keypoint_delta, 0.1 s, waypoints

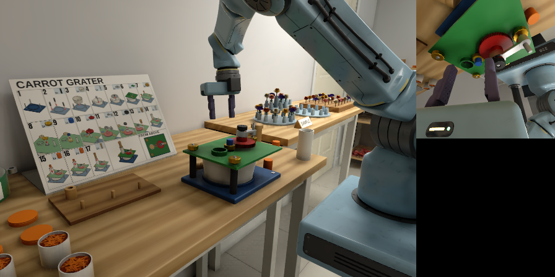R 64 151 779, 8 98 -17, 92 0 40, 48. Camera 328, 0 28 96, 100 -2 0

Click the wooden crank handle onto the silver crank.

R428558545550486456531485488
